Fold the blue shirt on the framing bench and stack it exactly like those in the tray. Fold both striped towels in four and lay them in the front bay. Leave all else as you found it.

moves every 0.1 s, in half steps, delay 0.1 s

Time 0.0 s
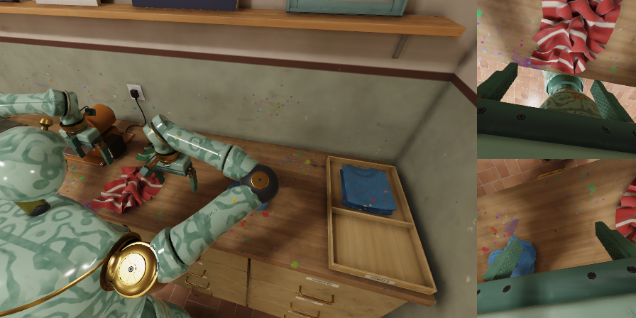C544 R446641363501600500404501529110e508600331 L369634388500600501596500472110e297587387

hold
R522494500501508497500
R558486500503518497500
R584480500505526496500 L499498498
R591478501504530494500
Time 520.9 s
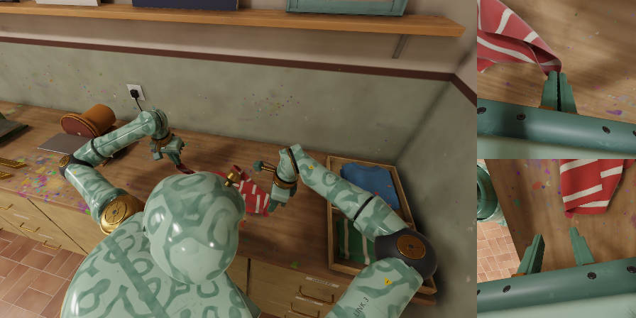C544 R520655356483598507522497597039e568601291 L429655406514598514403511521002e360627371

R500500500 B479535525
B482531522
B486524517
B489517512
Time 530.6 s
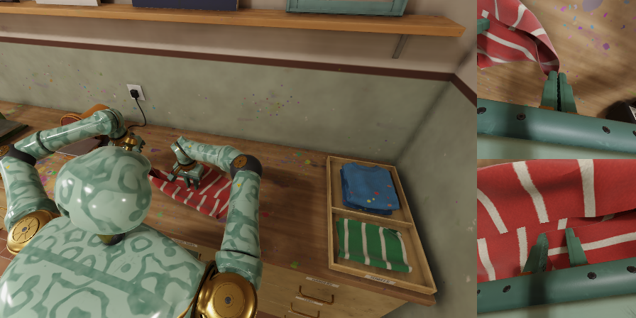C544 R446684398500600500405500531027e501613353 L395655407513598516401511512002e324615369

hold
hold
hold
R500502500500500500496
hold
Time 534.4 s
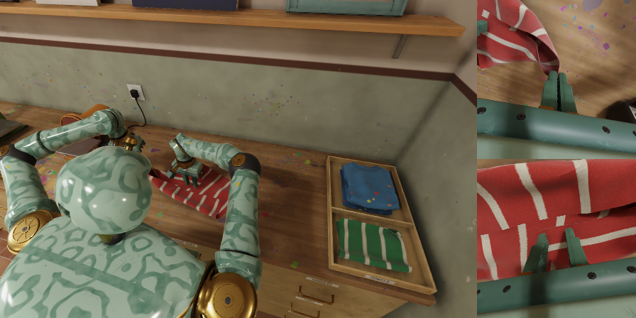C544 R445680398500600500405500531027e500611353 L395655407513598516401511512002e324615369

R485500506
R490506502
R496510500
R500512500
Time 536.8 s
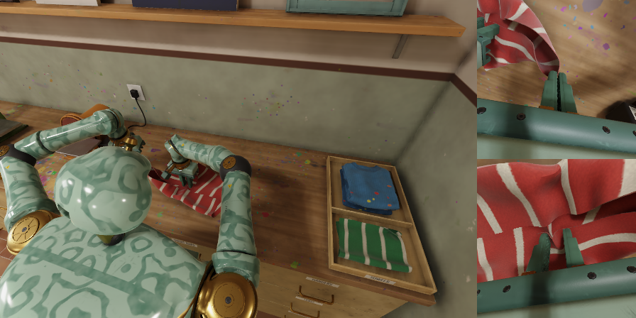C544 R440684400501600500405501531021e493614354 L395655407513598516401511512002e324615369

R497506499
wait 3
R499506498501500502507
R501506497501500502513
R506506498
R507506497500500500507
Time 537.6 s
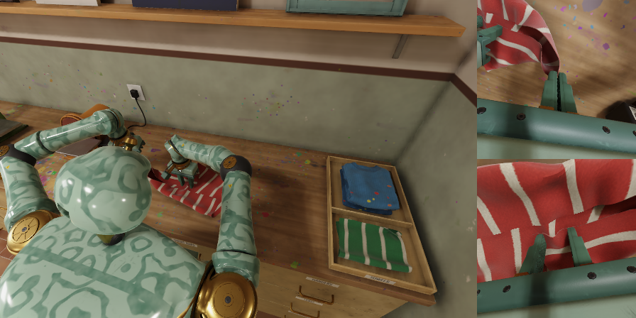C544 R440684400500600500405500531034e494614354 L395655407513598516401511512002e324615369

R509506496
R507506497500500500506
R507506497
R507502497
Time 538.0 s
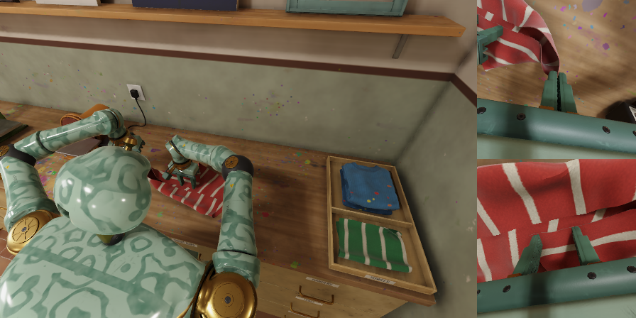C544 R441684400500600501405500531046e495614354 L395655407513598516401511512002e324615369

R507476497
R504452498500502500497
R497452497504512500500
R492470492512524502500
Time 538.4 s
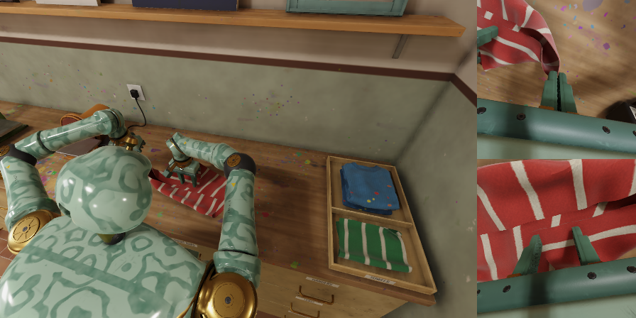C544 R442681400500600501405500531046e496611353 L395655407513598515401511512002e324615369

R492482492515530500500
R493482494517532499500
R491482493517532499500
R490482491518532501500
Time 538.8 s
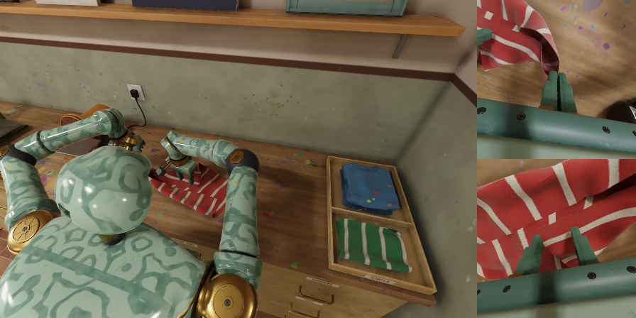C544 R441674398501599510413496549043e498606352 L395655407513598515401511512002e324615369

R492484492516532502497
R493484494515532500500
R492482492515530500500
R492484490516530502500
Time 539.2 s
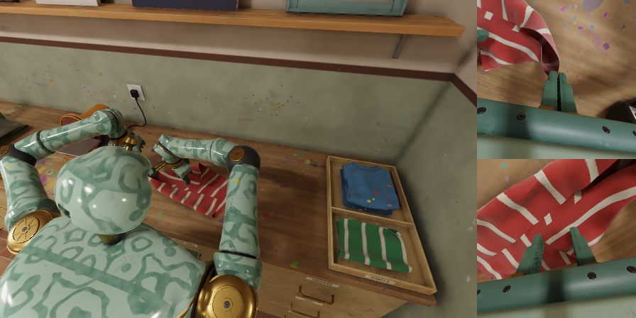C544 R439671397505597522427488567040e498602351 L395655407513598516401511512002e324615369

R491488493518530506500
R489496494518528508500
R487498495517524510500
R487498495518524512497
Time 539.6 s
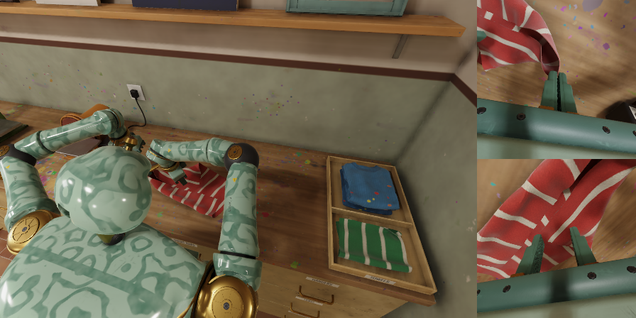C544 R438668396507595531441479578040e498600350 L395655407513598516401511512002e324615369

R490498496518526512500
R490498496517526510500e496504502
R489498494517526510500e494506502
R487498495520524511500
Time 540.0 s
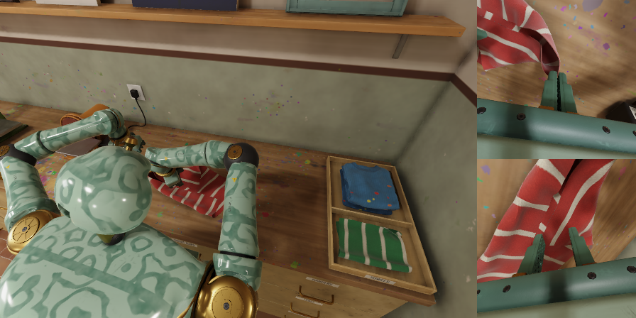C544 R435668395507590542458464583037e497600350 L395655407513598516401511512002e324615369

R489498494520524511500
R489498494517526510500
R490498496517526510500
R490498496520526511500
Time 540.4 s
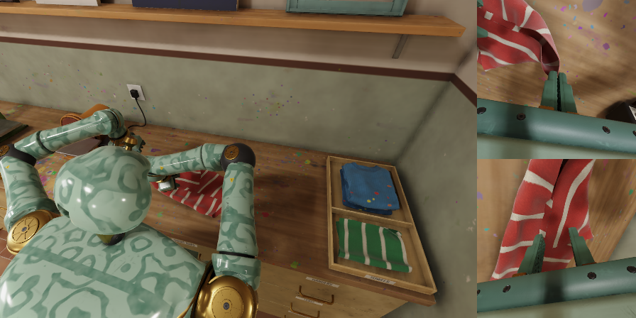C544 R433668394509584554479449583037e495600351 L395655407513598516401511512002e324615369

R491496493520524511500
R491496493517524510497
R489496494517526510500
R489498494518526512500
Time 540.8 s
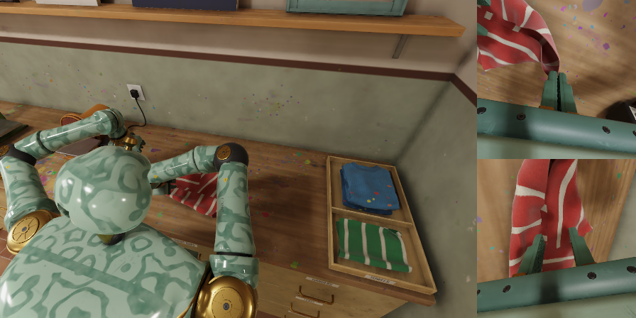C544 R431667394512578562495438578037e490600350 L395655407513598516401511512002e324615369

R491496493520526511500
R493496494517524510500
R494498496511514506500
hold
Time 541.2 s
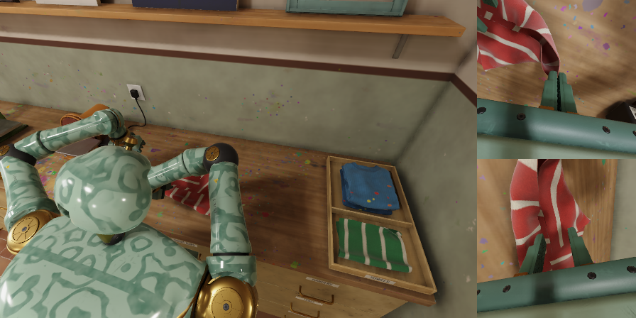C544 R429667392519569570517428567034e484599350 L395655407513598516401511512002e324615369

hold
hold
hold
R512496508496488502500
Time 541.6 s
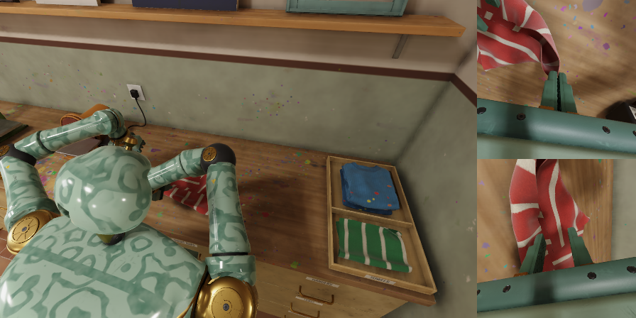C544 R428667392520568571519427565034e483600350 L395655407513598516401511512002e324615369

R527496519493478503500
R534496525491472504500
R533496523489470505500
R531494524489470505500
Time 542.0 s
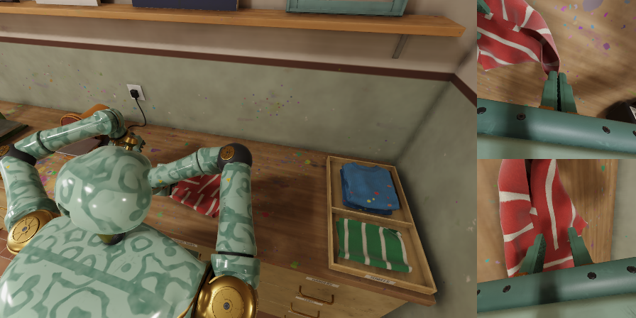C544 R433666396508572569510431571034e493600351 L396655407513598516401511513002e324615369

R531494524491470504500
R531494524491470504500
R531494522491470504500
R531494524491472504500
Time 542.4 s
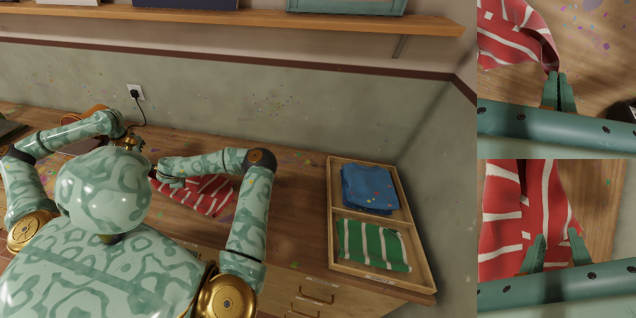C544 R440665401491577563495436577034e510603350 L395655407513598516401511512002e324615369

R533494523489472505500
R533494523489472505500
R533494521491470504500
R533494521492470506500
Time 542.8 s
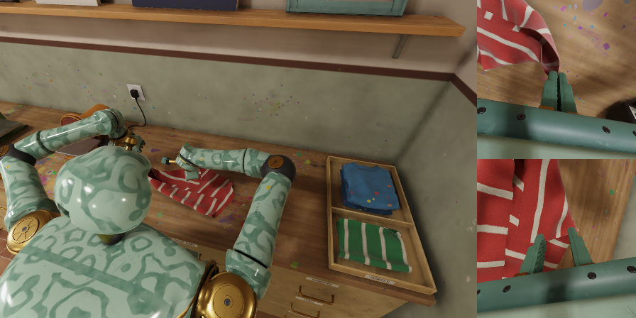C544 R446665406477581554481442579034e522607347 L395655407513598516401511512002e324615369

R531492522493470505497
R523502523500472504500
R514510524509472505500
R510516524513470505500
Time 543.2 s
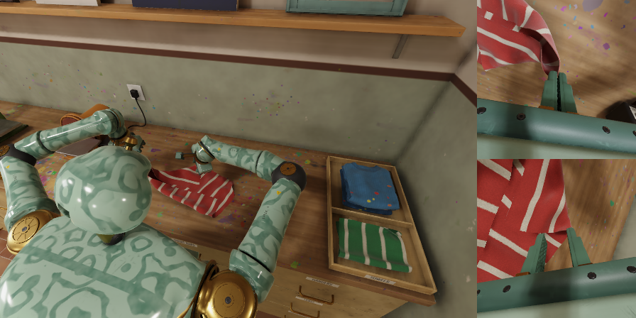C544 R451664410465582545468444576031e529611344 L395655407513598516401511512002e324615369

R510516524513470505500
R510516524513470505500
R510516524514470507500
R510516524514470507500
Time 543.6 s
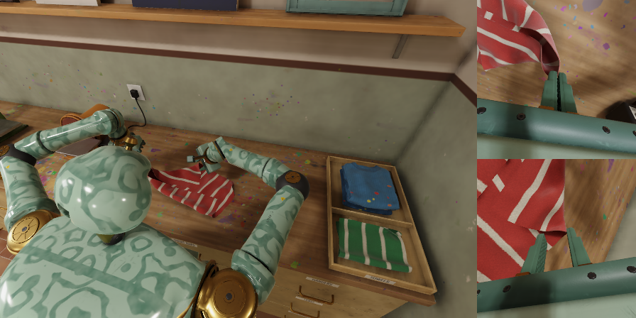C544 R454668416451576542453436561031e533619343 L395655407513598516401511512002e324615369

R510514524511470506500
R510516524513470505500
R509516522513470505500
R509516522513470505500
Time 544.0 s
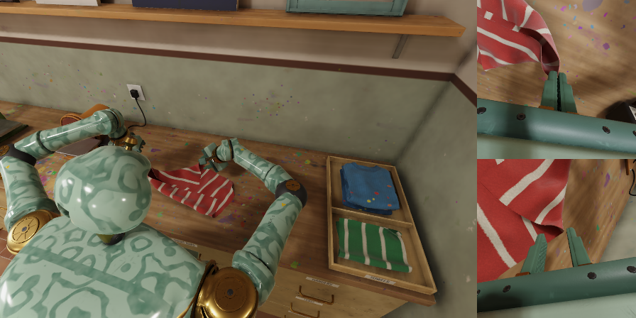C544 R456672421438570536445429544031e533629343 L395655407513598516401511512002e324615369

R509516522512470504500
R509518522512472504500
R508516520513472505500
R507510512508482503500
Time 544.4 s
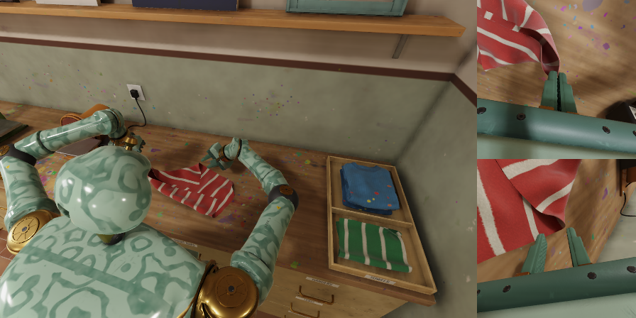C544 R458675426429565528441424526031e529636345 L395655407513598516401511512002e324615369

hold
hold
hold
hold
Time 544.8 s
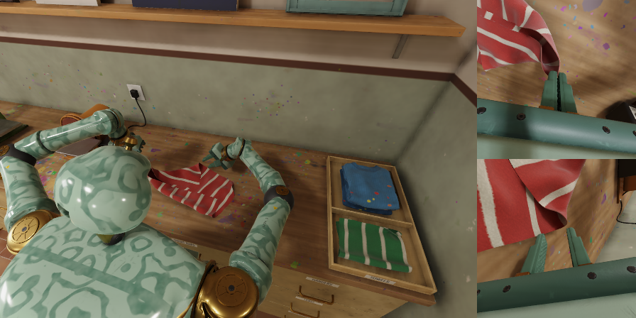C544 R458676427427563525440422521031e526638346 L395655407513598516401511512002e324615369

R483502496
R466506492
R458510492
R462508492501500502500
R468504491
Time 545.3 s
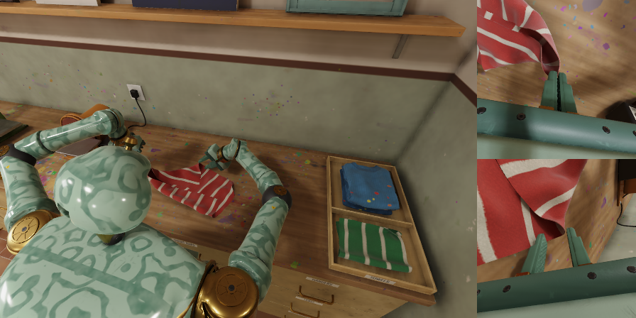C544 R453677426427563525440423521031e524639347 L395655407513598516401511512002e324615369

R475500491500498500500
R478498494
R478498494500498500500
R478498494
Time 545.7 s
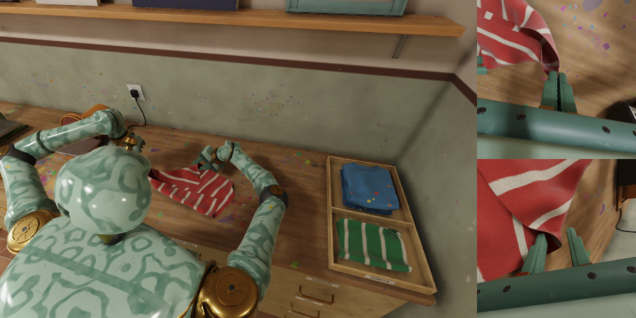C544 R447678425426563525440422520031e522640348 L395655407513598516401511512002e324615369

R479500491500498500500
R488498486
R496498480500498500500
R501498476500496500500
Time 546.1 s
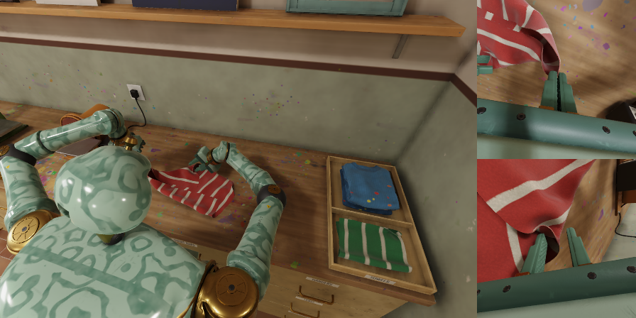C544 R443678423426563524440422520031e521640348 L395655407513598516401511512002e324615369

R500498474500496500500
R501498476500496500500
R502498478
R500500485500498500500
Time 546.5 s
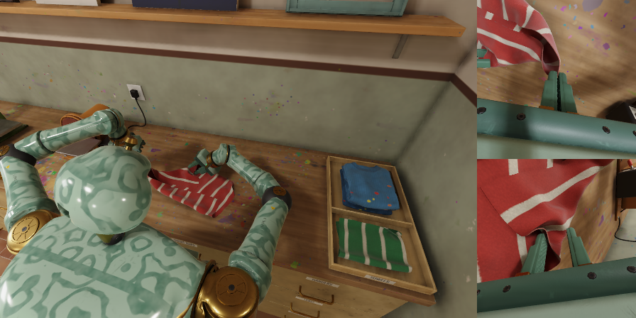C544 R443678419426563522440422518031e525640346 L395655407513598515401511512002e324615369

hold
hold
hold
hold
R508498499501500502500
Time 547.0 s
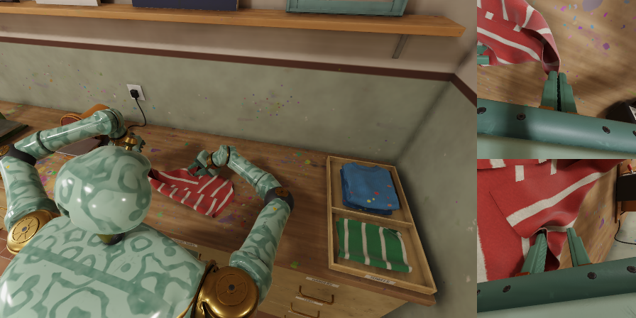C544 R443678416426563521439422518031e526640346 L395655407513598516401511512002e324615369

R515500500502500504500
R518500501502500506500
R519500503502500506500
R517498510500500506500
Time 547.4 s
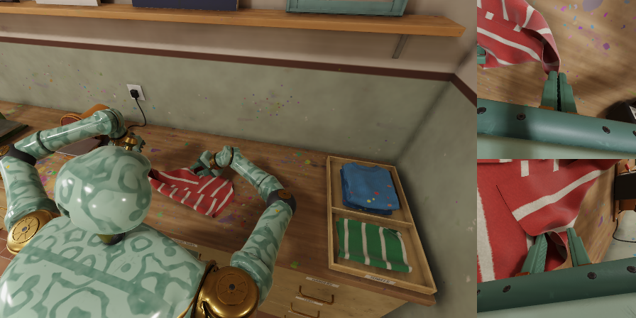C544 R446678417424561522441421517031e528641345 L395655407513598516401511512002e324615369

R518498518501500508500
R517498521504500509500
R518498518504500509500
R512496513
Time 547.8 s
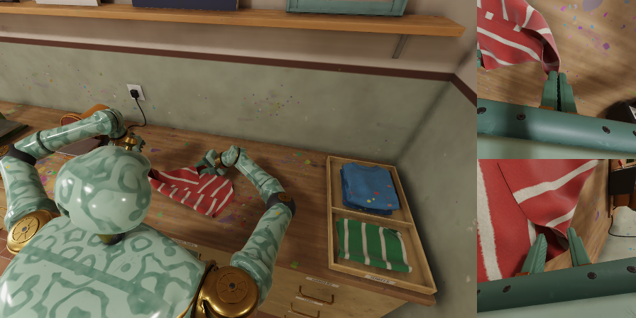C544 R450678420420556523446417515031e528644344 L395655407513598516401511512002e324615369

hold
hold
hold
R492498501500500500505
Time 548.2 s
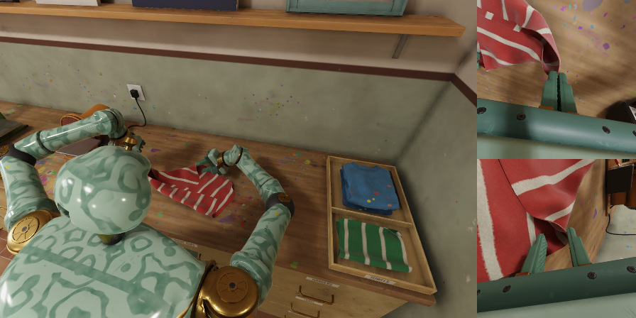C544 R451678422419554523448416515031e527645344 L395655407513598516401511512002e324615369

R480496504500500500509
R472496505
R472496505
R476496505
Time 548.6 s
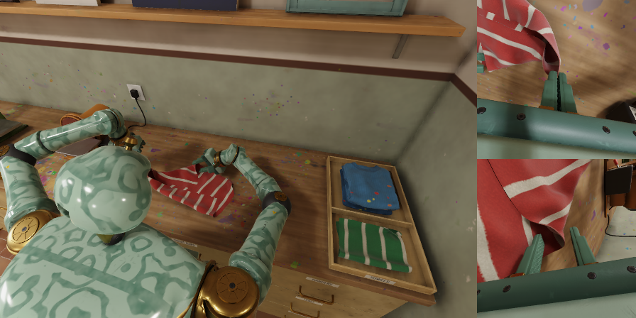C544 R447677423419554523448416515040e524644345 L395655407513598516401511512002e324615369

R476498504
R475498502
R477498501
hold
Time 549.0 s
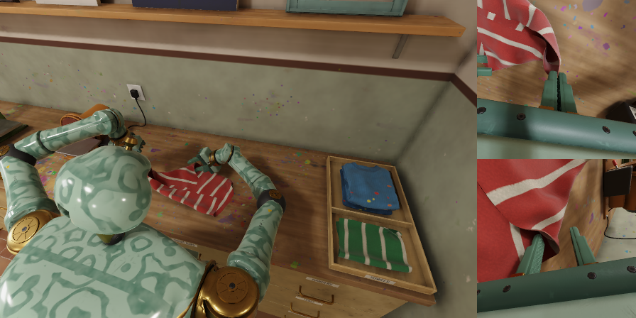C544 R442677423419555523448416515040e521644347 L395655407513598516401511512002e324615369

R496498500
hold
hold
R500500500500500500492
R500502500500500500484
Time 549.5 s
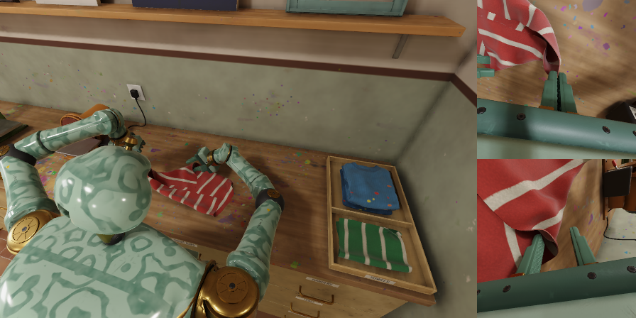C544 R441677424419555523448416515038e519644348 L395655407513598516401511512002e324615369

hold
R499502498500500500492
hold
R499502498500500500492
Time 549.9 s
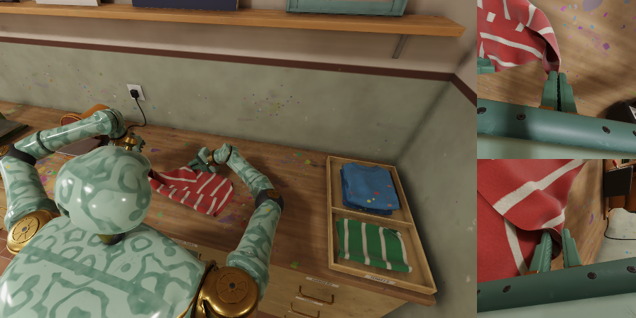C544 R441678424419555523448416515016e519644348 L395655407513598516401511512002e324615369

hold
R499500498500500500495
R499500498
R499502498
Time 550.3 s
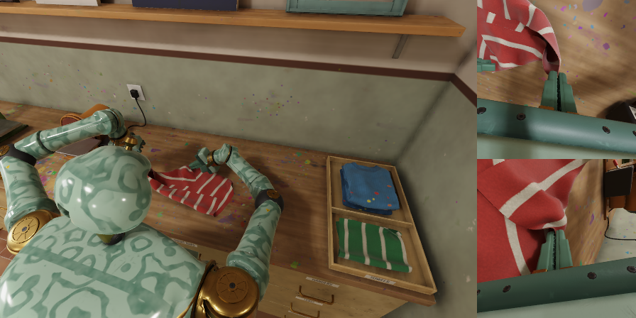C544 R441678424419555523448416515002e519645348 L395655407513598516401511512002e324615369

hold
hold
hold
R507478491499504498500 L502488499500496500500
R515456483500508494500 L504478500499492498500
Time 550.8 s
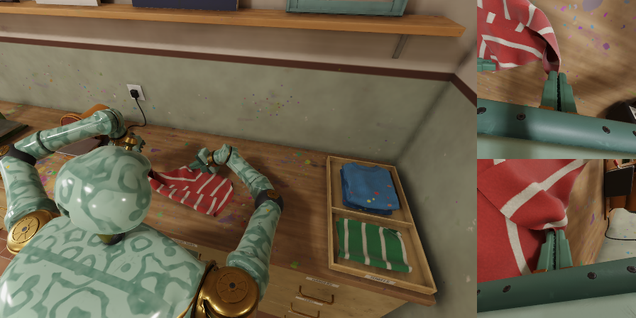C544 R441678424419555523448416515002e519645348 L395655407513598516401511512002e324615369

R519444479499510492500 L505472502499490498500
R517446478497508493500 L505474502499490498500
R517450478497508493500 L505474502499490498500
R517448478497510493500 L506472504498490496500
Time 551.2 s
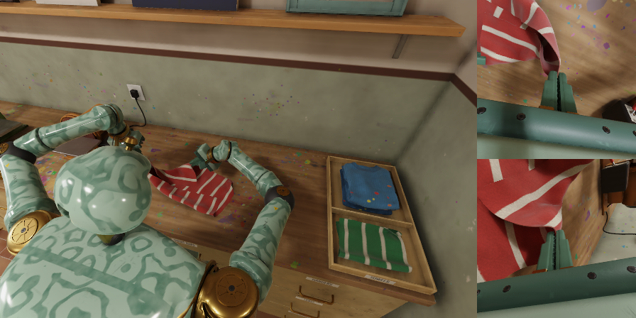C544 R444669420424559527445419520002e527637346 L396650408513598516401512506002e325612370

R521450472495516493500 L514464507500484494500
R524454464495522493500 L521456509501480491500
R524456460495524493500e541436474 L524450512501476491500
R526456459495526493500 L524450512501476491500
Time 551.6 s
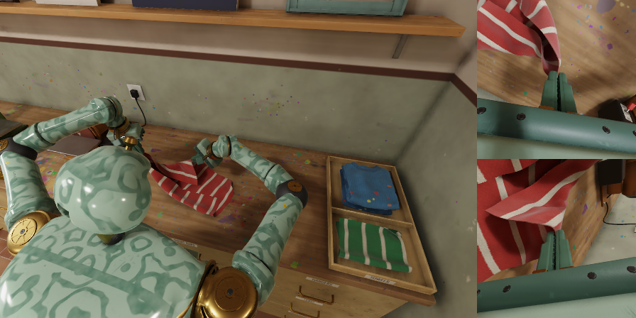C544 R448659415431563534443422528002e535627342 L399644409515597517401516496002e328609371

R526456459492526492500 L525452513501476491500
R524456460492526492500 L525452513503476490500
R524458460492526492500 L525450513503476490500
R524458460495526493500 L525450513500476489500
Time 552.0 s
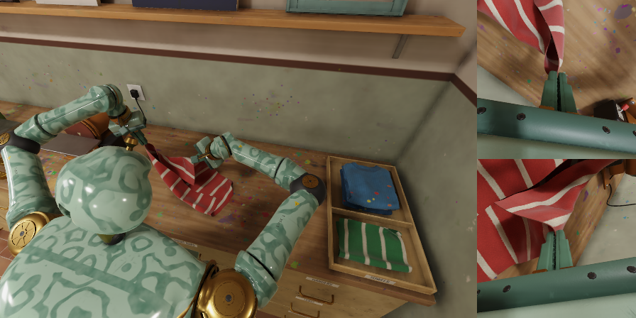C544 R454650406441568544446427541002e541614336 L404634412518596520405523479002e332603372

R521464461493526494500 L529454514498476490500
R513468462494526496500 L533460512498478490500
R509470464494526496500 L536462513498478490500
R509470464494526496500 L536462513497478488500
